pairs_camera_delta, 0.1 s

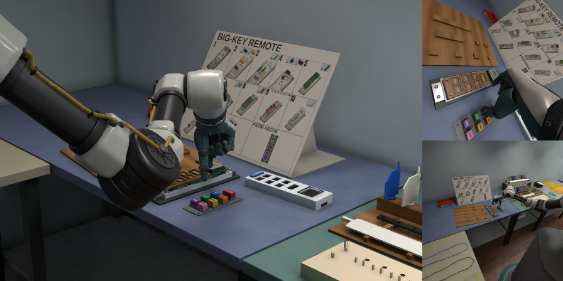R -8 57 1472, 0 95 32, 14 -31 94, 37, tips 15 10 125, 15 82 126, 7 43 74, -10 40 66, -22 39 59. Base. Camera 582, -1 -95 -32

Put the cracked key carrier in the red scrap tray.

position x=-20 y=-3 z=+9 rotation rx=+0.5 ry=-16.7 rz=-5.3 grip=+1 thumb thumb_x=+0 thumb_y=+0 thumb_z=+0 index index_x=+0 index_y=+0 index_z=+0 middle middle_x=+0 middle_y=+0 middle_z=+0 ring ring_x=+0 ring_y=+0 ring_z=+0 little little_x=+0 little_y=+0 little_z=+0 | base forward=+0 left=+0 turn_left=+0.0
